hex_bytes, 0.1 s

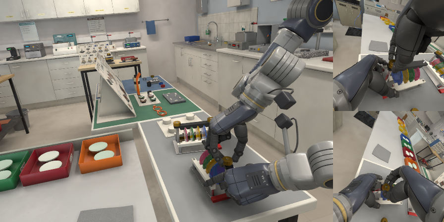R 121 310 476, 0 100 0, -100 0 8, 18, tips 14 28 125, 23 63 125, 5 61 124, -10 43 56, -22 42 51. L 121 377 479, -20 64 74, 97 1 26, 61, tips 15 4 125, 16 -99 126, 6 -45 63, -11 -43 56, -22 -42 51. Base. Camera 1274, -3 35 94, 100 8 0

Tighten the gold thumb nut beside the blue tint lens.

8008008007F77FD5B8C4F7FF7ED7FB8018157FE7FF8167FF800800800800800800800800800800800800859800800800800800800800800800800800800800800800800800800
